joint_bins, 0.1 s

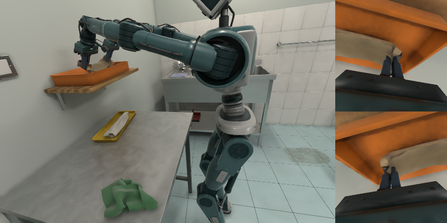R joints 111 11 -98 42 93 -74 -149, 709 -127 1247, 52 5 -85, -1 100 6, 4. L joints 109 2 -96 32 92 -75 -151, 711 73 1243, 52 -6 -85, 4 100 -4, 6. Torso joints 472. Base. Camera 66 767 1330, 28 -86 -42, -96 -26 -10

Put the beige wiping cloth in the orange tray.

129 132 126 136 128 130 132 6 129 129 126 131 130 127 132 9 128 128 128 128
